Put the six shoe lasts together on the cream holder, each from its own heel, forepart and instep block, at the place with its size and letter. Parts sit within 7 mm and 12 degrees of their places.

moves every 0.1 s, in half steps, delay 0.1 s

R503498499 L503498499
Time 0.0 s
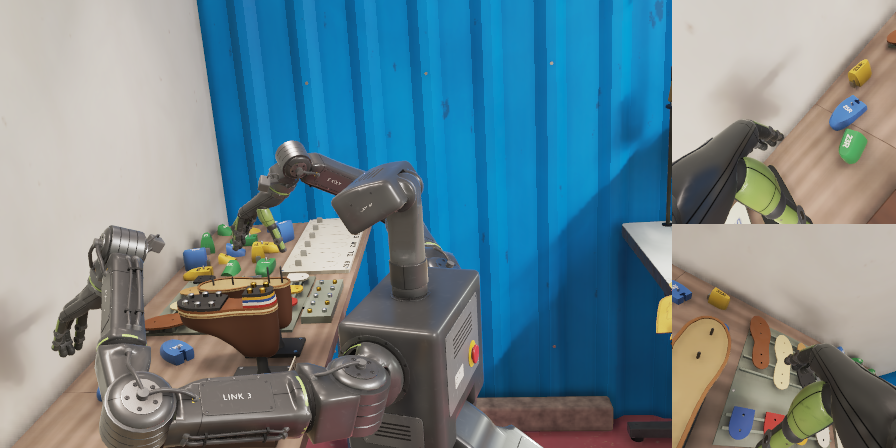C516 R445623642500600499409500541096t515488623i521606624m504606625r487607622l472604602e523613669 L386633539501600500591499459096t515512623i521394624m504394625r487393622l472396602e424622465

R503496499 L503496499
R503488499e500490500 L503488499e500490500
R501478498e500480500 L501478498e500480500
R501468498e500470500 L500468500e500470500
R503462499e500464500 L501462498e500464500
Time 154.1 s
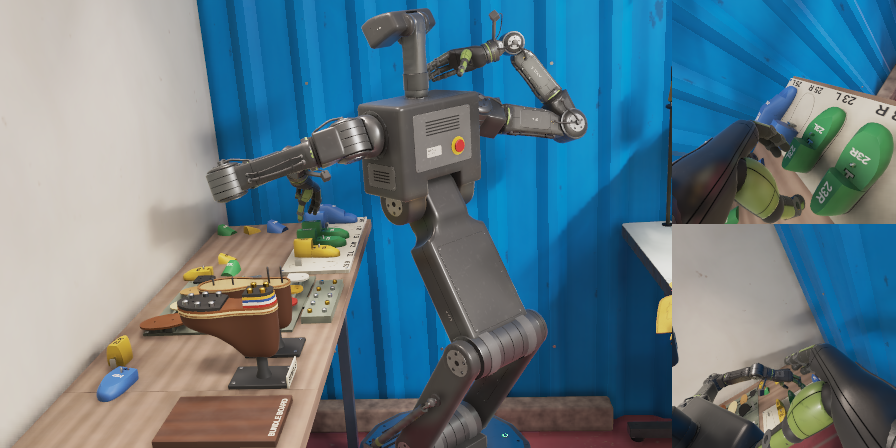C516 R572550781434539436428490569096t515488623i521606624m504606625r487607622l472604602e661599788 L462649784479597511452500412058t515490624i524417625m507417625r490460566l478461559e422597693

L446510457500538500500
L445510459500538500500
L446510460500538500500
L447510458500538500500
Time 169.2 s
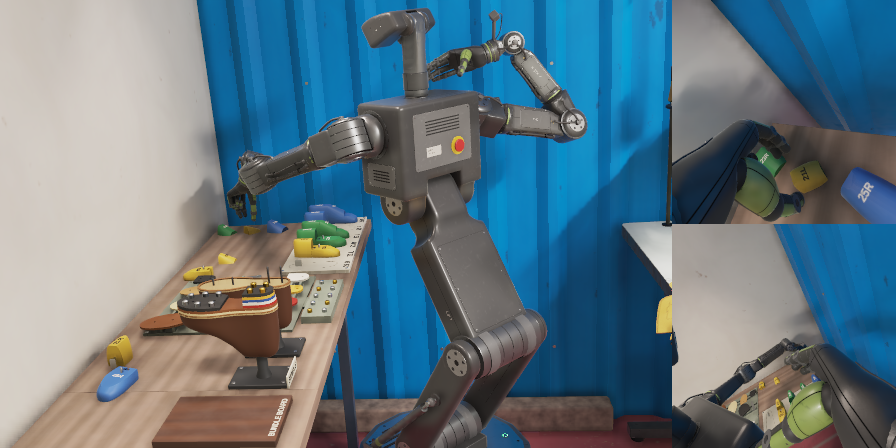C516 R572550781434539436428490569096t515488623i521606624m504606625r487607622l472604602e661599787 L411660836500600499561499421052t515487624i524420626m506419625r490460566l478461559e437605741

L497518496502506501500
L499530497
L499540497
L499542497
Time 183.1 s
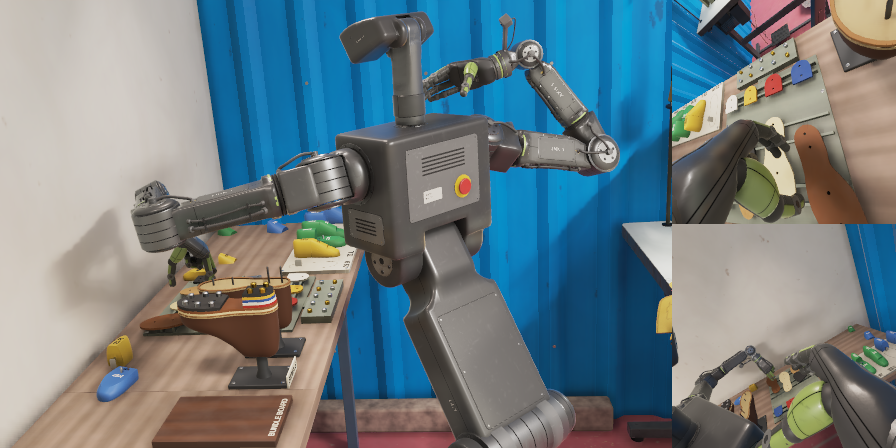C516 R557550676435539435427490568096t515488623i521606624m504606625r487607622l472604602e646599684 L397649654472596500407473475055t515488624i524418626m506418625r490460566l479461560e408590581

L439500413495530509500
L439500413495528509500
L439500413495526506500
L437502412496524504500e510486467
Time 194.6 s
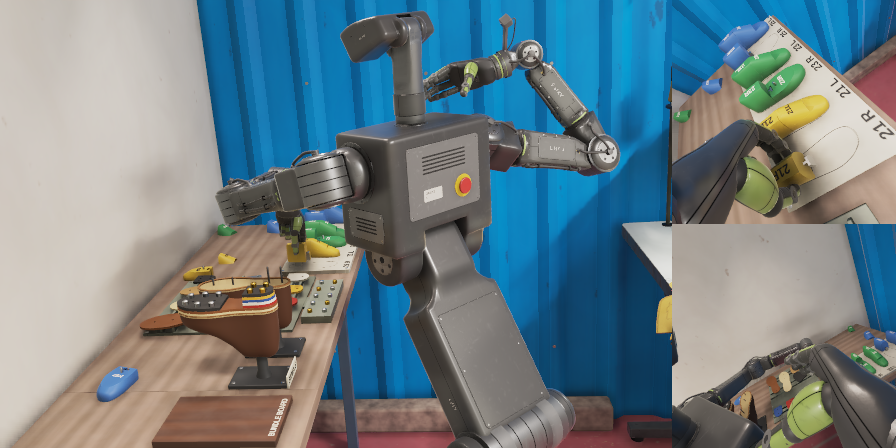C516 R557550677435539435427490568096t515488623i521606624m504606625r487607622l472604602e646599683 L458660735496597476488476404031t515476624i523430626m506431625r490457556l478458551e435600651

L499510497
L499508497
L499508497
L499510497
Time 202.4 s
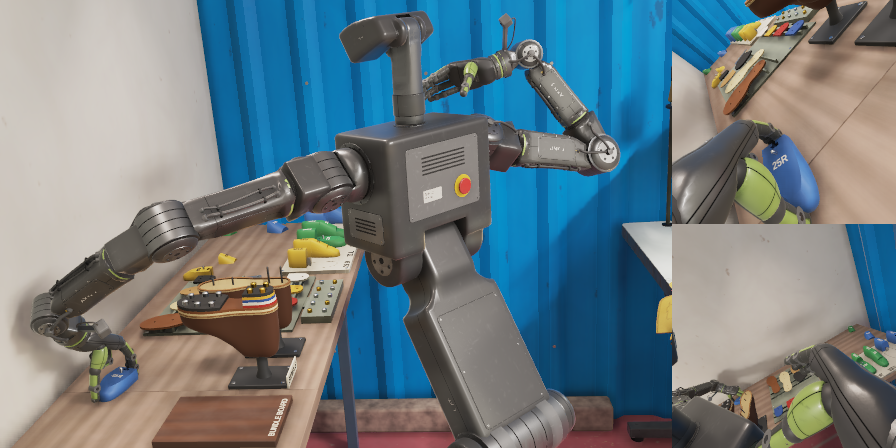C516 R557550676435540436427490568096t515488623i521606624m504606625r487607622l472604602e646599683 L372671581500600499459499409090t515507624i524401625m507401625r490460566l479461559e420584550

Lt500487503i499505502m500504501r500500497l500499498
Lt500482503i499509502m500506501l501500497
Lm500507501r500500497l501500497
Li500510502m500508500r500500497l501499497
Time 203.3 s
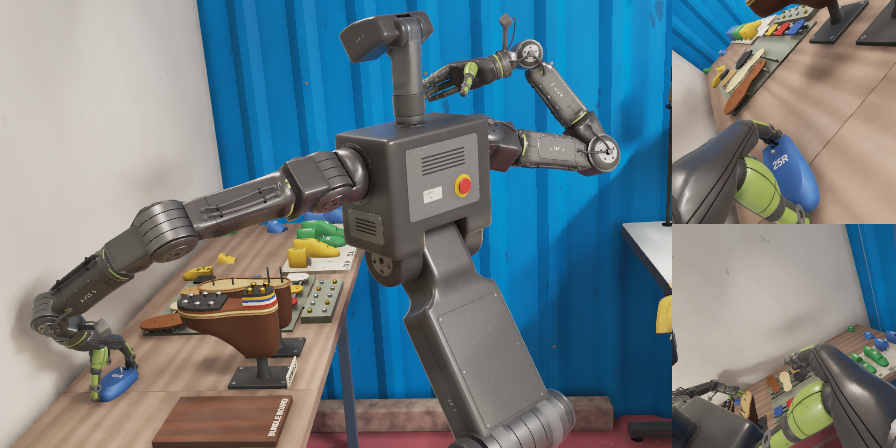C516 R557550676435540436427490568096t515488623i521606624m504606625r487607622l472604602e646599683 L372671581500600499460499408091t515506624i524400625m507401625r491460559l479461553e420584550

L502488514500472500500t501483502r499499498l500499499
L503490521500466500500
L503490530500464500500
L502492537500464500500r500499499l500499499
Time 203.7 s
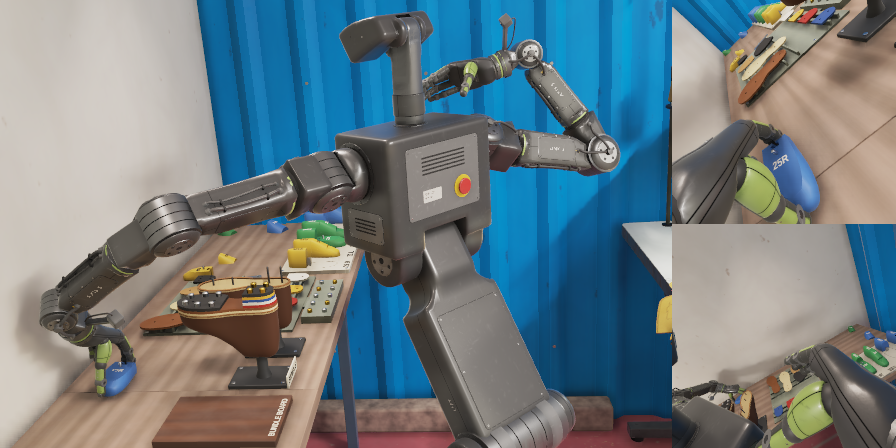C516 R557550676435540436427490568096t515488623i521606624m504606625r487607622l472604602e646599683 L372669585501600499480500402091t515507624i524400625m507401625r490459557l479460552e422580546

L502494546499464502500
L502496553499464502500
L504496558500464500500r500498499
L505496565500464500500
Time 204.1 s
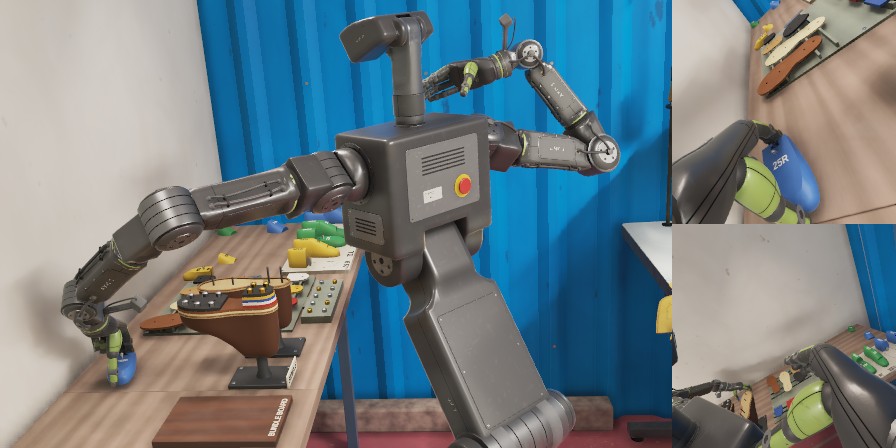C516 R557550676435540436427490568096t515488623i521606624m504606625r487607622l472604602e646599683 L373669595500600499508499400091t515507624i524400625m507401625r490458556l478459551e424577544

L504498567500462500500
L502498566500462500500
L503500560500464500500
L503500551500466500500
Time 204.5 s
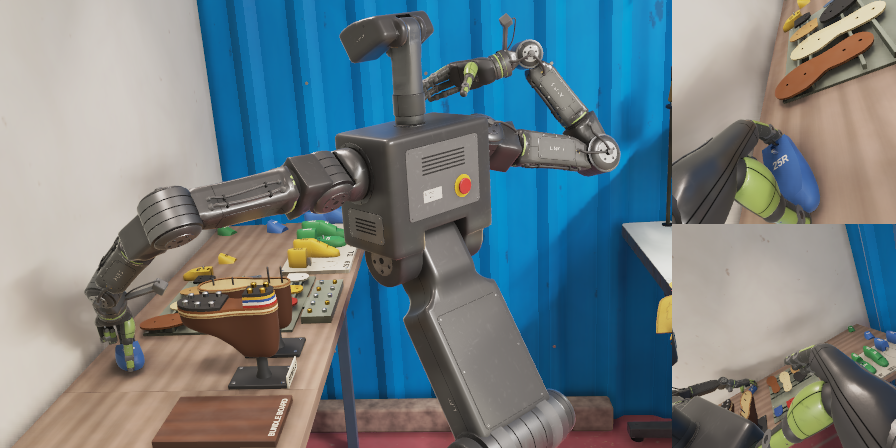C516 R557550676435540436427490568096t515488623i521606624m504606625r487607622l472604602e646599683 L373669609501600499535499406091t515507624i524400625m507401625r490457556l478459551e424577544

L502500541500466500500
L502500537500466500500
L502502532500466500500
L500502527501464503500
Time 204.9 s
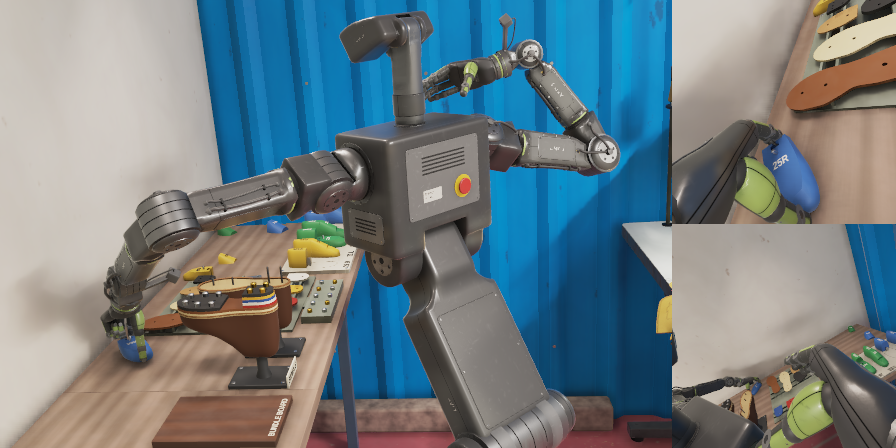C516 R557550676435540436427490568096t515488623i521606624m504606625r487607622l472604602e646599683 L374669618501600499557498418091t515507624i524400625m507401625r490457556l478459551e422579546

L498504521501466503500
L499504515502472501500
L498504508500480500500
hold
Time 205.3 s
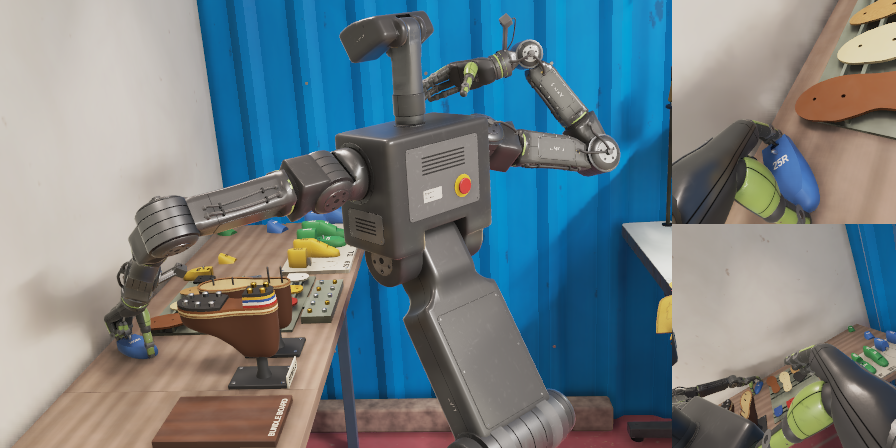C516 R557550676435540436427490568096t515488623i521606624m504606625r487607622l472604602e646599683 L374671622501600500573499432091t515507624i524400625m507401625r490457556l478459551e421581548

hold
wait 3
L501498498
hold
hold
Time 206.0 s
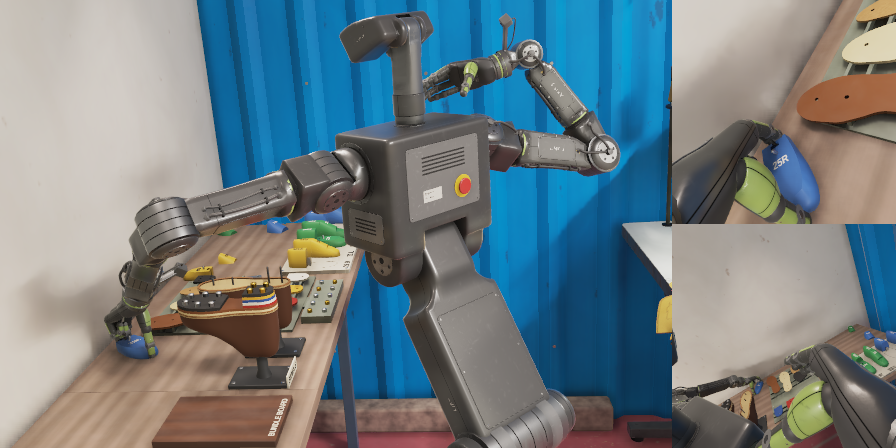C516 R557550676435540436427490568096t515488623i521606624m504606625r487607622l472604602e646599683 L374671622501600499575499434091t515507624i524400625m507401625r490457556l478459551e421582548

hold
Lt500491501i500504501m500503500
Lt501500500i500501500m500501500
Lt500502500i500498500m500498500
Lt500503500i500499501m500496500
Lt500504499i500498500m500492500r500501502l500501502
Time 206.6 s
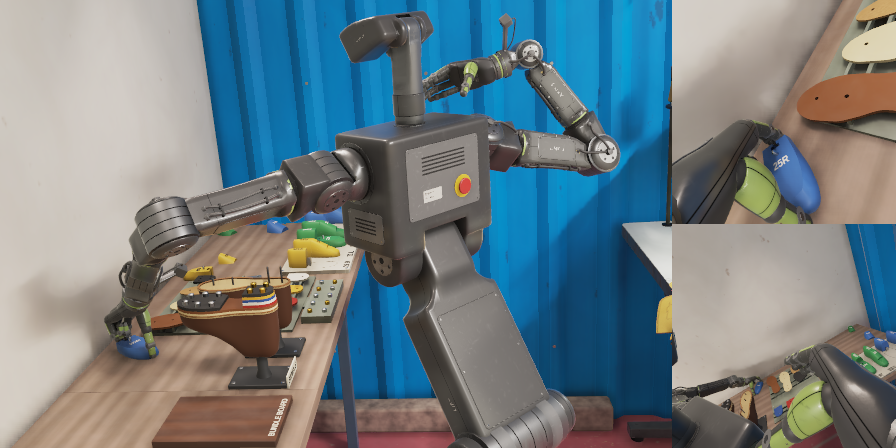C516 R557550676435540436427490568096t515488623i521606624m504606625r487607622l472604602e646599683 L374671621501600499575499434095t515510624i524398625m507400625r490457556l478459551e421582548

Li500496499m500494500r500504503l501503503
Lt500502499i500495498r500501505l501502505
Lr500501503l500501503
Lt500499500i500498499r500499505l500500502
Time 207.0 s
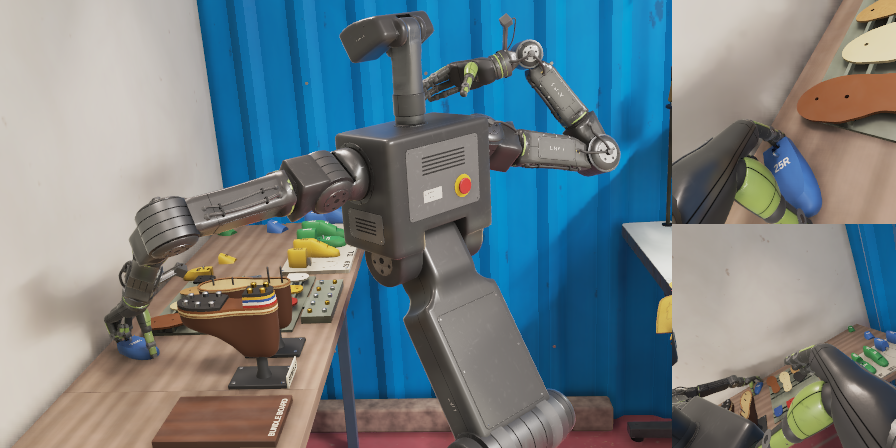C516 R557550676435540436427490568096t515488623i521606624m504606625r487607622l472604602e646599683 L374671621501600499575499434096t515513622i524395625m507394625r490459560l479461555e421582548

Ll500500502
hold
Lr500500502l501500502
Li500496499
Ll500500502
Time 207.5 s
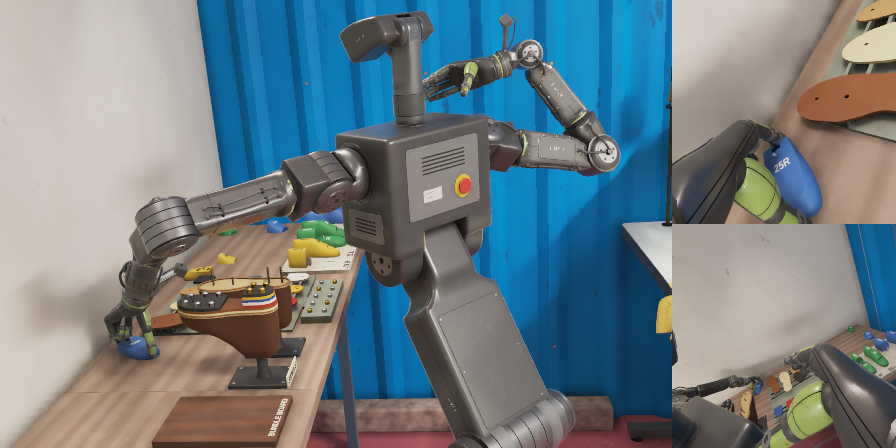C516 R557550676435539436427490568096t515488623i521606624m504606625r487607622l472604602e646599683 L374671621501600499575499434096t515513622i524397625m507394625r490459564l479461558e421582548

Lr500501501
hold
Li500501500
hold
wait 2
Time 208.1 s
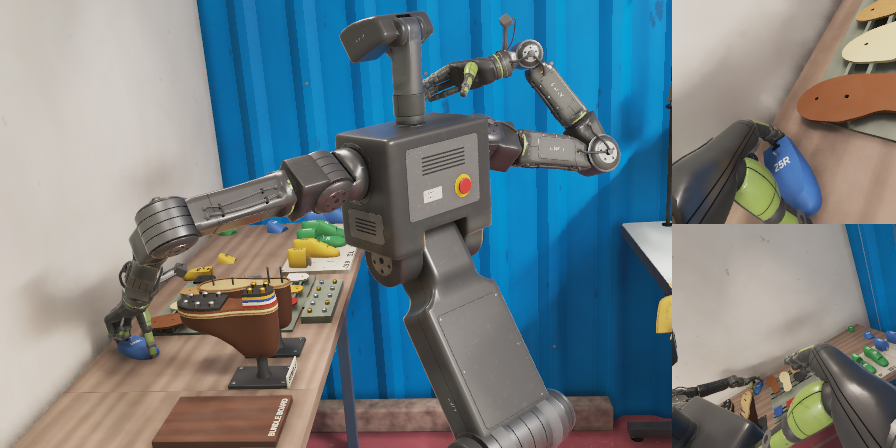C516 R557550676435540436427490568096t515488623i521606624m504606625r487607622l472604602e646599683 L374671621501600499575499434096t515512623i524395624m507394625r490460566l478461560e421582548

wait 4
L500484500
L502462501
L498440504
L496420504
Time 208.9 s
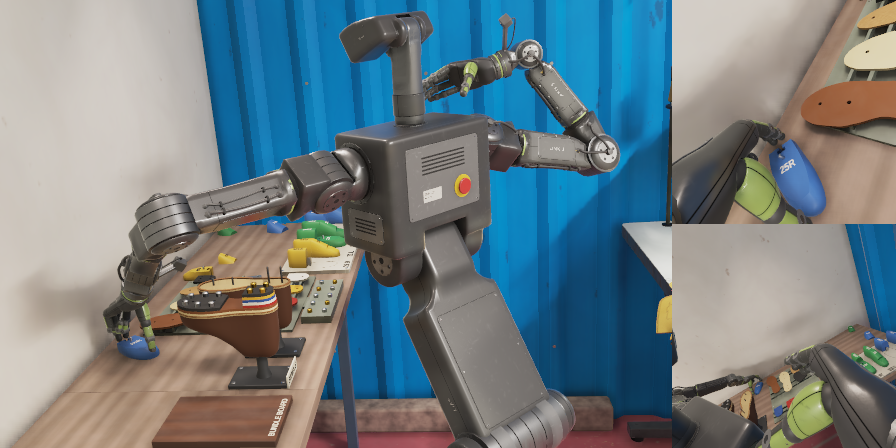C516 R557550676435540436427490568096t515488623i521606624m504606625r487607622l472604602e646599683 L374666621501600499575499434096t515512623i524395624m507394625r490460566l478461560e422580547

L491420509503500504500
L486436511507500508500
L484458510512500515500
L487476509519500521500
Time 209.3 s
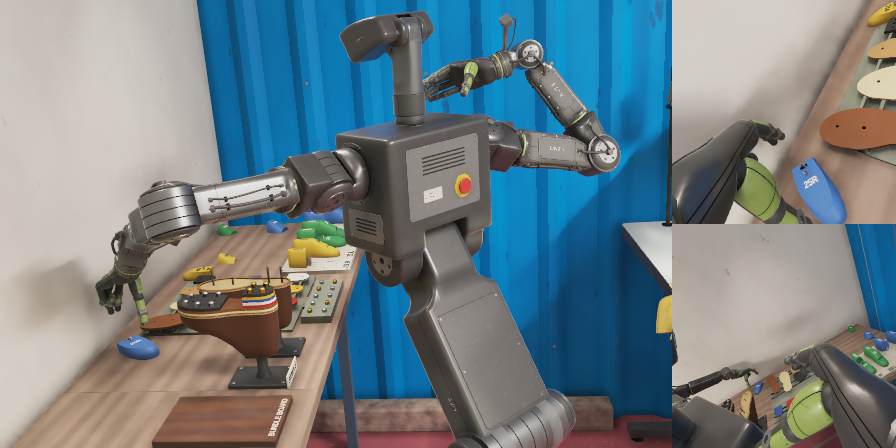C516 R557550676435539436427490568096t515488623i521606624m504606625r487607622l472604602e646599683 L371651623496600503575505434096t515512623i524395624m507394625r490460566l478461560e424575544

L490486506521500524500
L492490507521500524500
L492492507520500522500
L494494508518500518500
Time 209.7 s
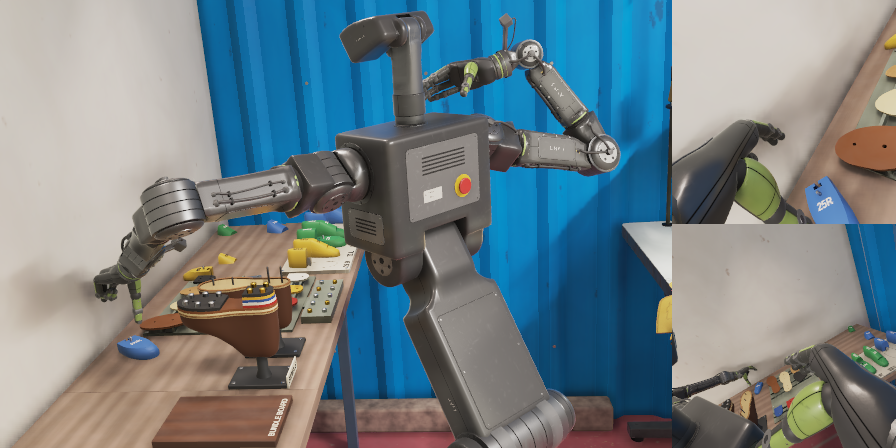C516 R557550676435540436427490568096t515488623i521606624m504606625r487607622l472604602e646599683 L368648625479596518572528436096t515512623i524395624m507394625r490460566l478461560e426572542

L495496506509510513500
L498498504496524512500
L499498502490536511500
L499498502487540512500
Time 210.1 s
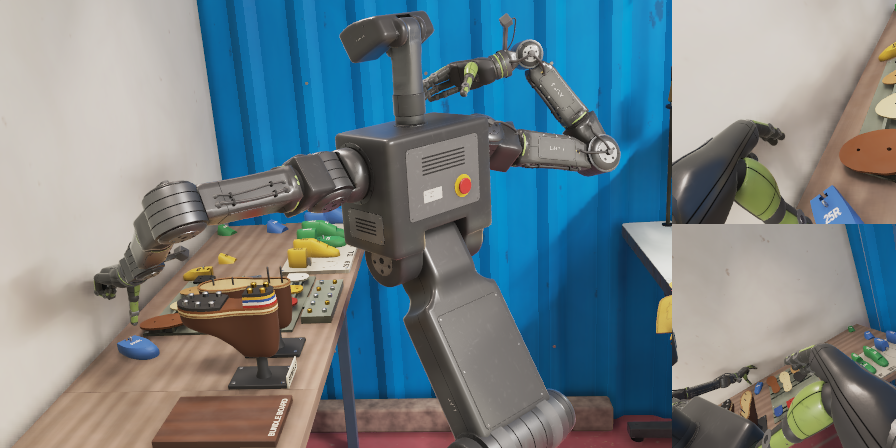C516 R557550676435540436427490568096t515488623i521606624m504606625r487607622l472604602e646599683 L367647626472593524561536429096t515512623i524395624m507394625r490460566l478461560e427574541

L499498502487542512500
L499498502487544512500
L499498502484554514500
L500498504479566519500
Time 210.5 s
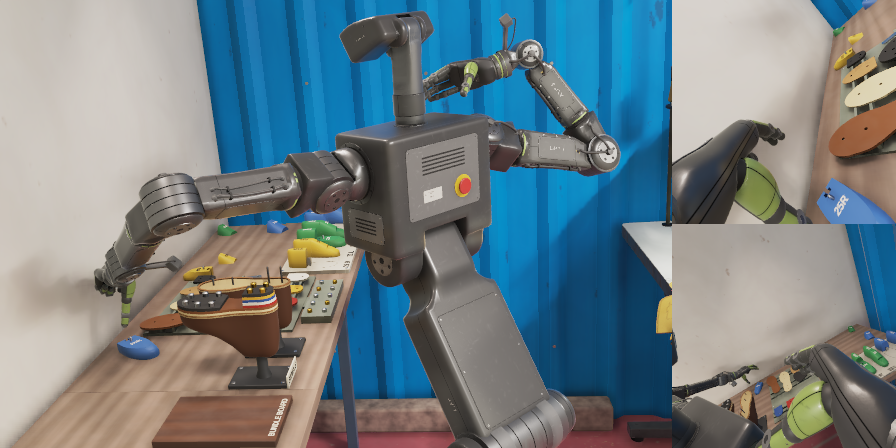C516 R557550676435540436427490568096t515488623i521606624m504606625r487607622l472604602e646599683 L367647626472593525530533410096t515512623i524395624m507394625r490460566l478461560e426571542

L501500503477574520500
L501500503477576520500
L502500501477576520500
L501500498477574520500
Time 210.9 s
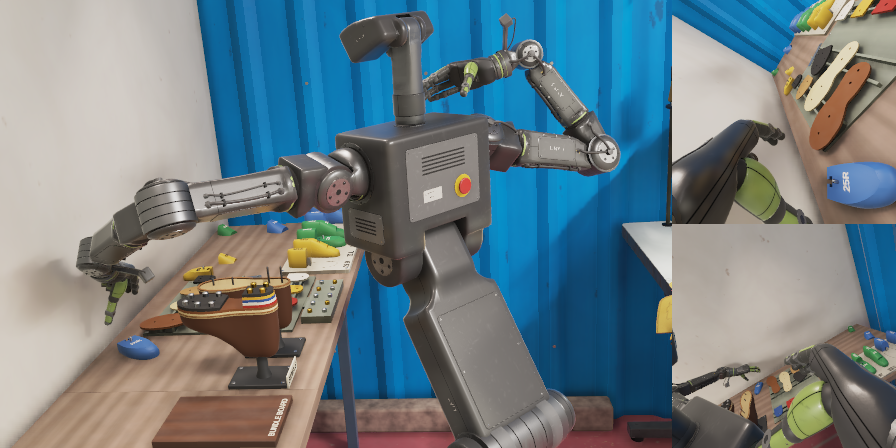C516 R557550676435540436427490568096t515488623i521606624m504606625r487607622l472604602e646599683 L367647627472593525473517405096t515512623i524395624m507394625r490460566l478461560e422574547

L499500497478562518500e486572527
L501502498482548513500
L504516502490528506500
L504538502
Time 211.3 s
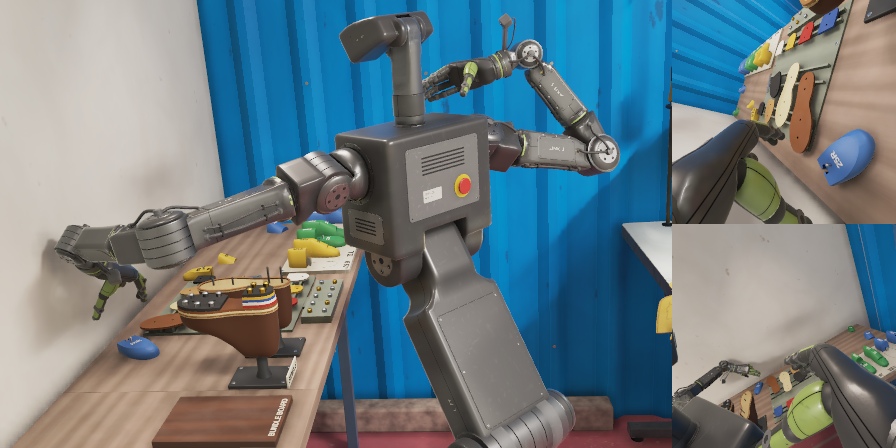C516 R557550676435540436427490568096t515488623i521606624m504606625r487607622l472604602e646599683 L367648626472593524435500424096t515512623i524395624m507394625r490460566l478461560e419588553

L502548501
L500548500500500500500
L502530501
L502512501
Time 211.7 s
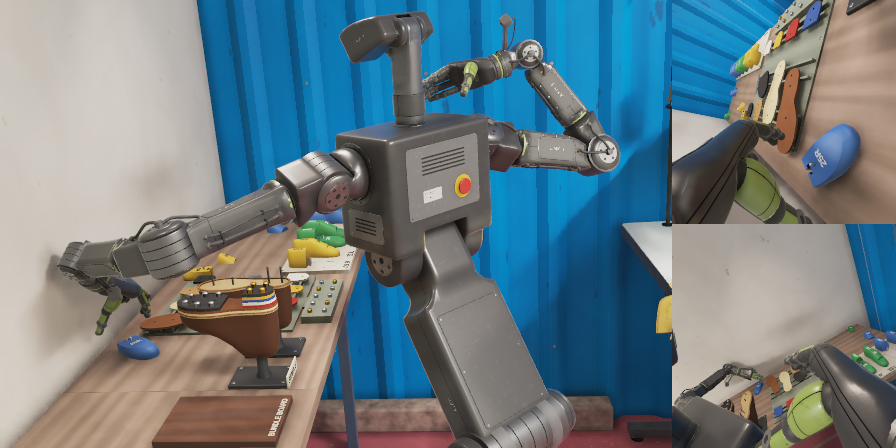C516 R557550676435540436427490568096t515488623i521606624m504606625r487607622l472604602e646599683 L367658626473593524434500425096t515512623i524395624m507394625r490460566l478461560e418594555

hold
hold
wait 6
L505508498t500489502i500508502m500506500
L511520496498502499500t500482502i500516501m500512500
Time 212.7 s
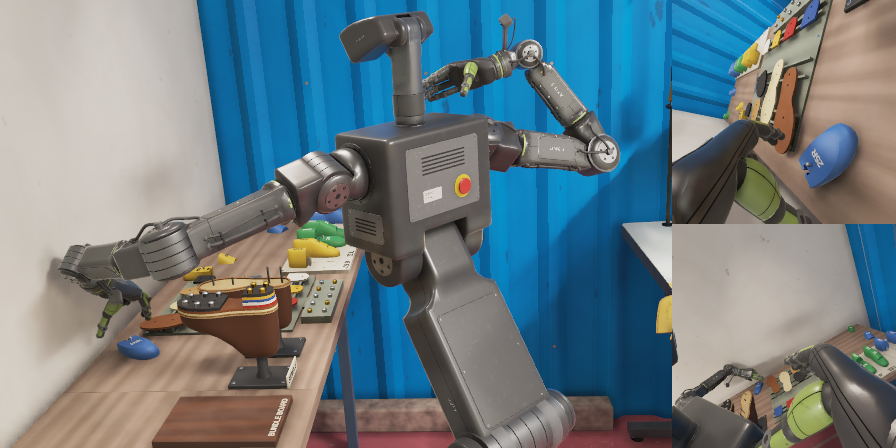C516 R557550676435540436427490568096t515488623i521606624m504606625r487607622l472604602e646599683 L367659626473593524434500425096t515512623i524395624m507394625r490460566l478461560e418595555

L509530496i500515501m500512500
L505536498t500494500i500510500m500512500
L504540500t500497500m500505500
L502536501m500505500
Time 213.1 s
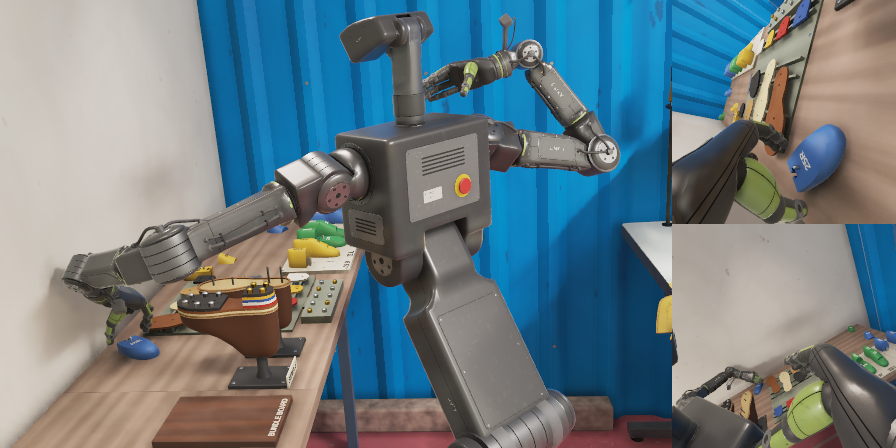C516 R557550676435540436427490568096t515488623i521606624m504606625r487607622l472604602e646599683 L369665625473593524433500426071t515496625i524411626m507407625r490460566l478461560e419597556

L500520500t500495500m499500500
Lt500490500i500503500m500503500r500500498l501499498
Lt500497500i500501500r499500500l501500500
Lt500503500i500499500m500502500r500500501
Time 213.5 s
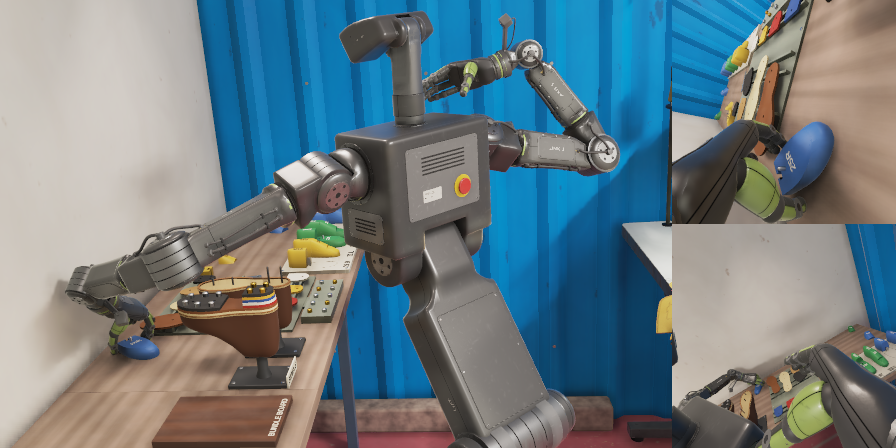C516 R557550676435540436427490568096t515488623i521606624m504606625r487607622l472604602e646599683 L369670625473593524433500426064t515491625i524413626m506411625r490460565l479461559e419600557

Lt500496500i500505500m500505500l500500501
Lt500489500i500511500m500512500
Lt500489500m500512500
Lt500494500i500503500m500512500
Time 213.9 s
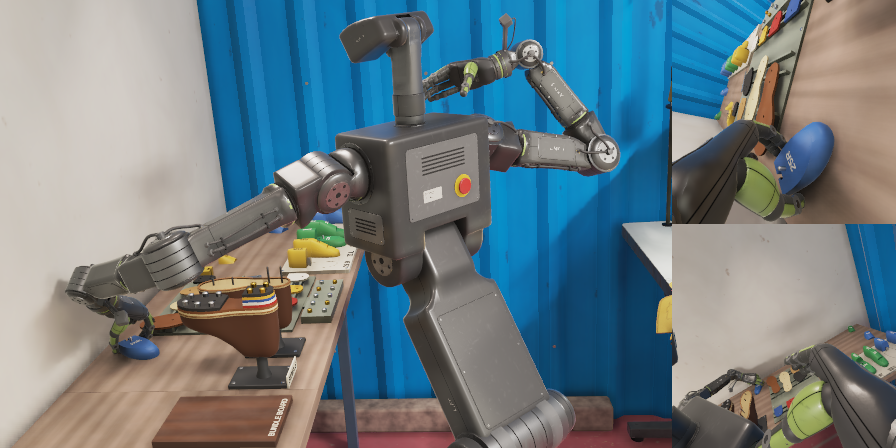C516 R557550676435540436427490568096t515488623i521606624m504606625r487607622l472604602e646599683 L369670625473593524433500426053t515486625i524419626m506417626r490460566l479461560e419600557

Lt500495499i500504499m500501499
Lt502480496i499510498m500506497r500500497l500500498
Lt503467491i498517497m500512495
Lt503465490i498519497m499515496r500500497l501500497
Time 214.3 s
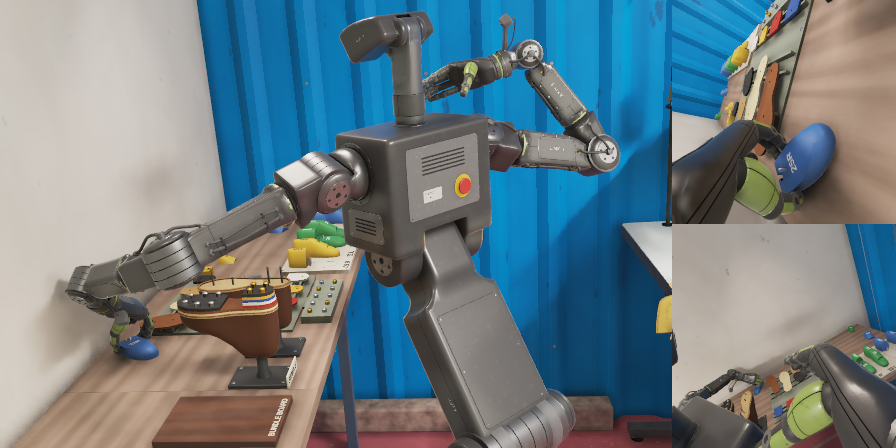C516 R557550676435540436427490568096t515488623i521606624m504606625r487607622l472604602e646599683 L369670625473593524433500426047t515484625i524421625m506423625r490460566l479461559e419600557

Lt503464489i498521496m499517495r500500497
Ll501499498
Lr500500497l500500498
Lr500500497l500500498
hold
L501494503r500499497l500499498
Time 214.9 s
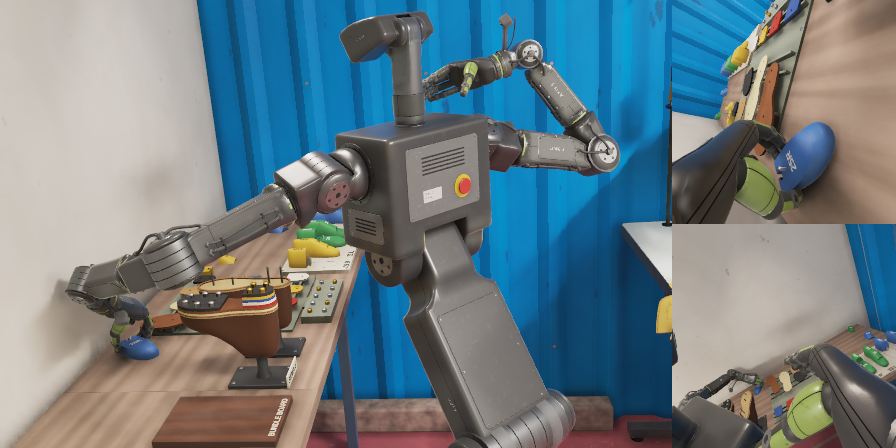C516 R557550676435540436427490568096t515488623i521606624m504606625r487607622l472604602e646599683 L369670625473593524433500426045t515482624i524421625m506423625r491460560l479460555e419600557

L501480503
L500462500
L500444500r499499499l500499498
L502434501
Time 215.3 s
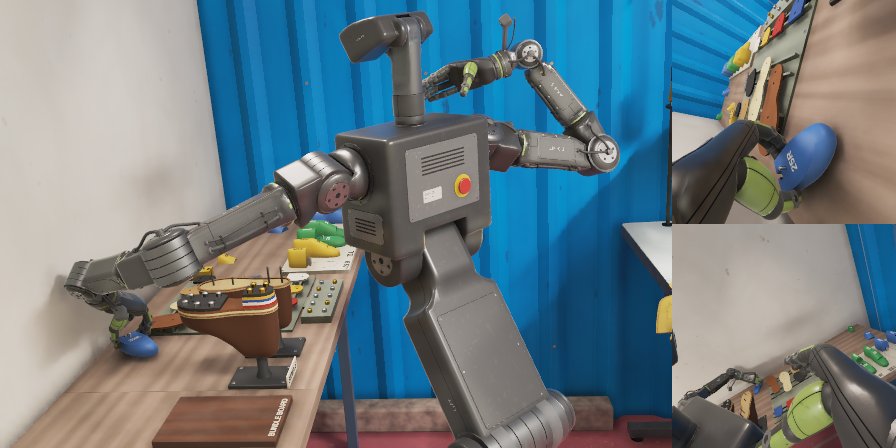C516 R557550676435540436427490568096t515488623i521606624m504606625r487607622l472604602e646599683 L369666625473593524433500426045t515482624i524421625m506423625r491459557l479459553e419597556

L504440502
L502456501r500499499
L500476500
hold
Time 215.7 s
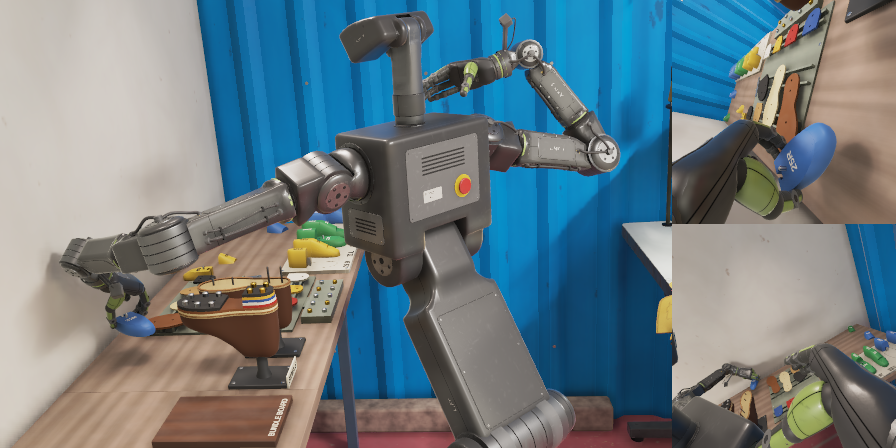C516 R557550676435540436427490568096t515488623i521606624m504606625r487607622l472604602e646599683 L369654625473593524433500426045t515482624i524421625m506423625r490458557l478459551e419591553

L502498501
hold
L500496504502500501500
L498490521509496505500
L497480541517492506500
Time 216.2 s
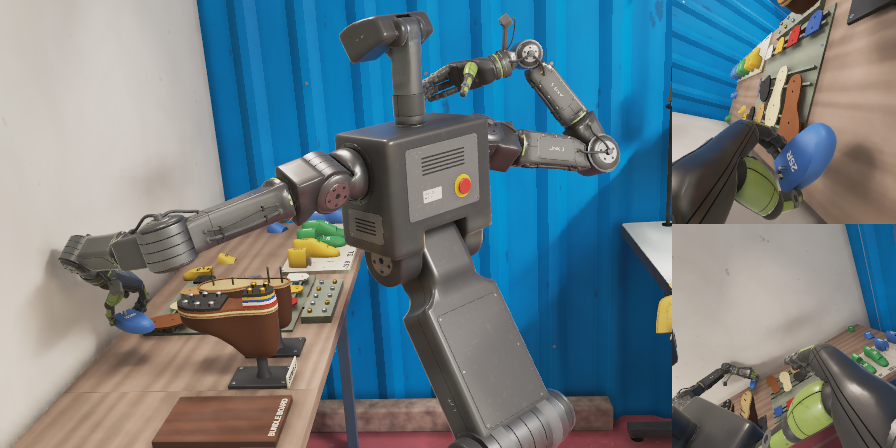C516 R557550676435540436427490568096t515488623i521606624m504606625r487607622l472604602e646599683 L369653626473593525433500426045t515482624i524421625m506423625r490458556l478459551e419591553

L497472559523490507500
L495466572528488507500
L494462573531484509500
L495460572532482507500
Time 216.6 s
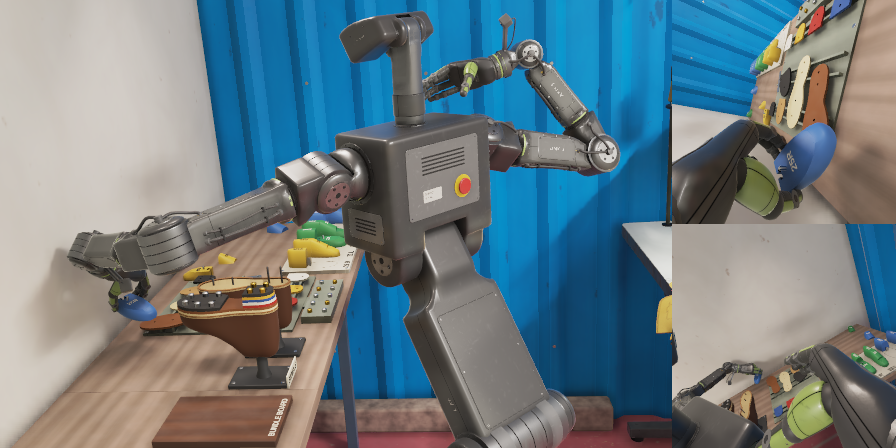C516 R557550676435540436427490568096t515488623i521606624m504606625r487607622l472604602e646599683 L367648638466587537438509422045t515482624i524421625m506423625r490458556l478459551e419592554

L498458566529480505500
L498458562528478503500
L498460557529478501500
L498464553527476500500
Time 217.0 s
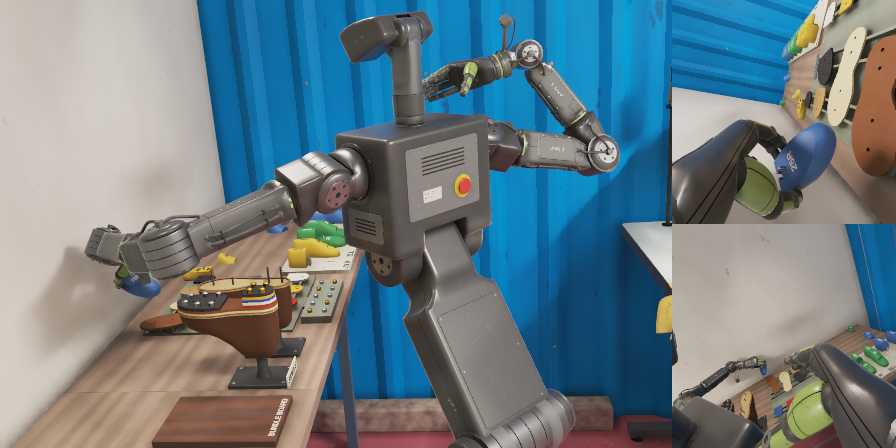C516 R557550676435540436427490568096t515488623i521606624m504606625r487607622l472604602e646599683 L366639653456575549450524417045t515482624i524421625m506423625r490458556l478459551e419594554

L499468547523472498500
L500472540521472497500
L501478530517474497500
L502486523512476495500
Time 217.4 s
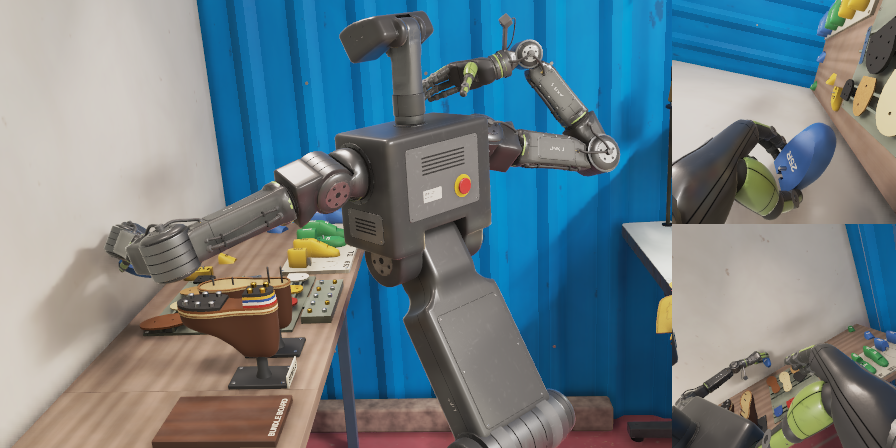C516 R557550676435540436427490568096t515488623i521606624m504606625r487607622l472604602e646599683 L365633663446567551468540414045t515482624i524421625m506423625r490458556l478459551e419596555

L504488520510480494500
L505490516507486495500
L507496508504490496500
L501500498502488496500
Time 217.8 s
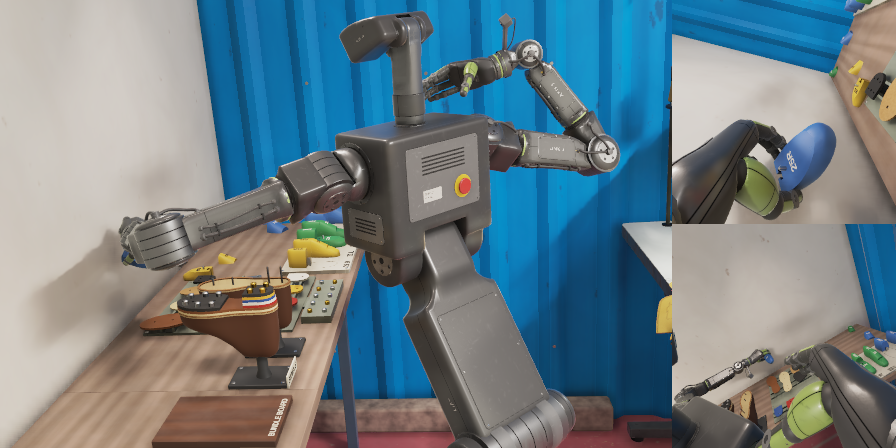C516 R557550676435540436427490568096t515488623i521606624m504606625r487607622l472604602e646599683 L365630668442566548483547414045t515482624i524421625m506423625r490458556l478459551e416590557

L499502497502488496500
L500500500502490496500e493480505
L504504500500490496500
L505506498499480493500
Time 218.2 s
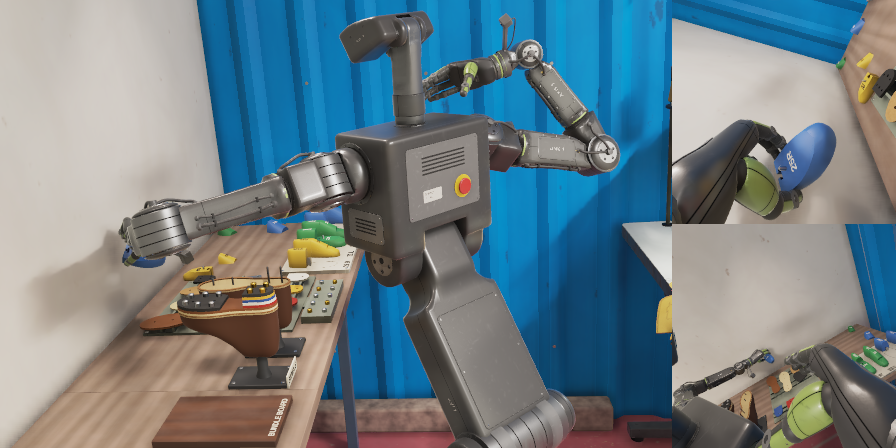C516 R557550676435540436427490568096t515488623i521606624m504606625r487607622l472604602e646599683 L365631667440566544491549413045t515482624i524421625m506423625r490458556l478459551e415585558

L510518494496472489500
L512520490495474488500
L511520488494478490500
L508510493496488496500
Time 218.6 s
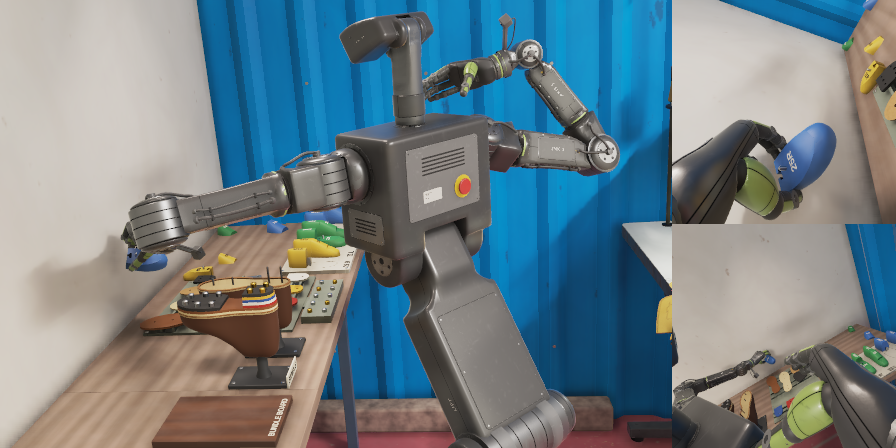C516 R557550676435539436427490568096t515488623i521606624m504606625r487607622l472604602e646599683 L367634666437571532509548413045t515482624i524421625m506423625r490458556l478459551e414583560

hold
L500498500
L500498500501500498500
hold
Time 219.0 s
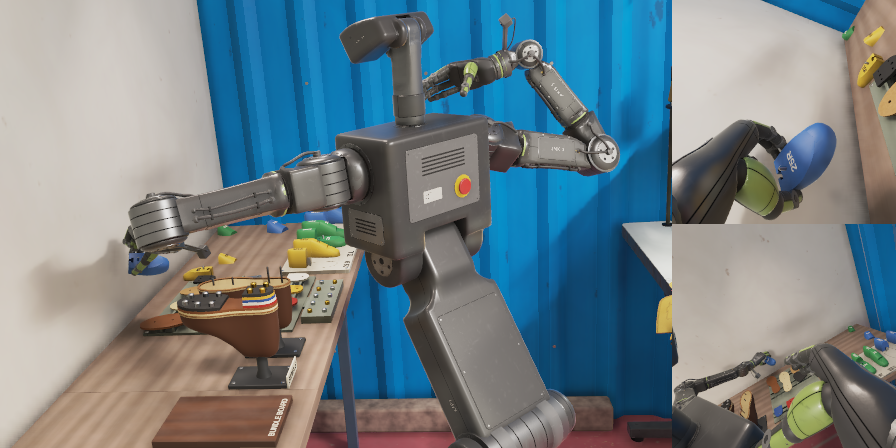C516 R557550676435539436427490568096t515488623i521606624m504606625r487607622l472604602e646599683 L367636664437573527515546412045t515482624i524421625m506423625r490458556l478459551e414583560

hold
L528502498493498496500
L558508500487496491500
L584512502484496487500
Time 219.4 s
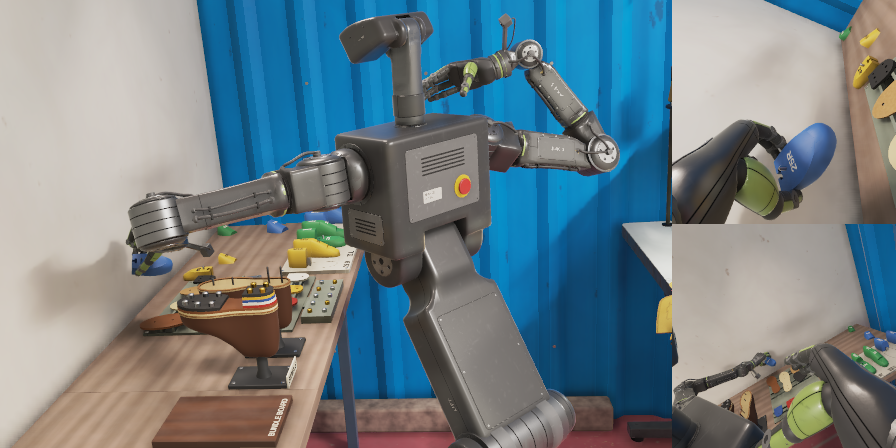C516 R557550676435540436427490568096t515488623i521606624m504606625r487607622l472604602e646599683 L371637664439575524517542411045t515482624i524421625m506423625r490458556l478459551e414583560

L598516500481496484500
L603518500479496483500
L603518500478496482500
L600518501478496482500
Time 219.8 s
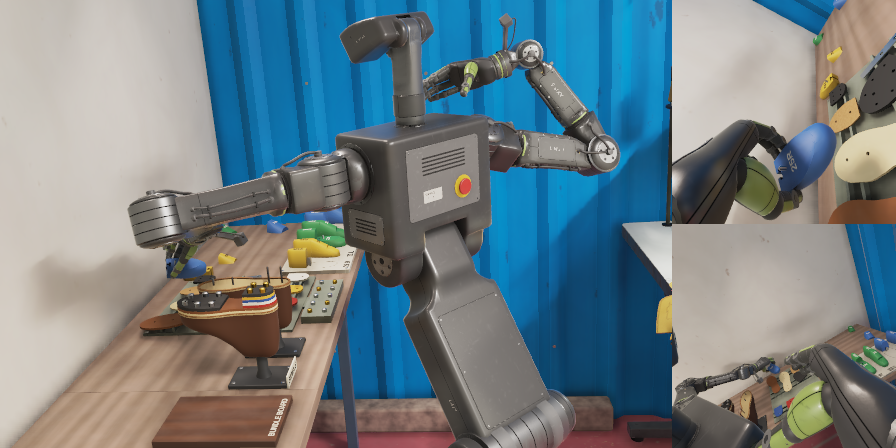C516 R557550676435539436427490568096t515488623i521606624m504606625r487607622l472604602e646599683 L393641664448584511524527407045t515482624i524421625m506423625r490458556l478459551e413583563

L600518501479496483500
L600518501479496483500
L598518500479496483500
L585516500483496485500t504465489m500516496r500499499
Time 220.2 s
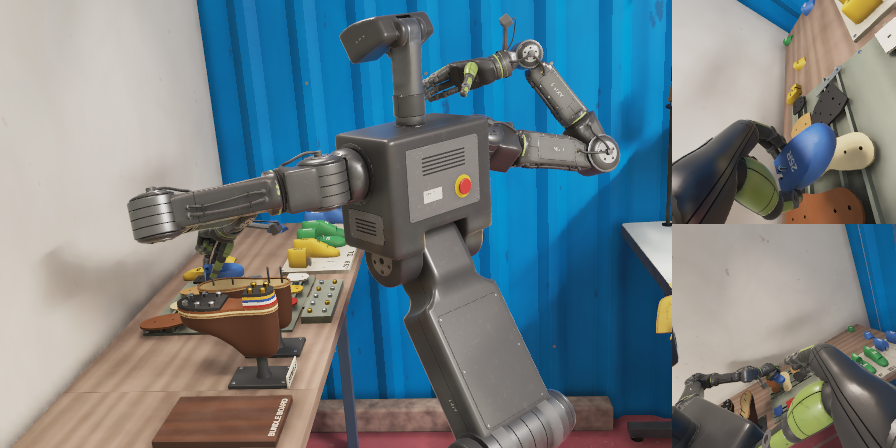C516 R557550676435539436427490568096t515488623i521606624m504606625r487607622l472604602e646599683 L415645663459591496529509405045t515482624i524421625m506423625r490458556l478459551e410584573

L566512502486496488500
L536506500
hold
hold
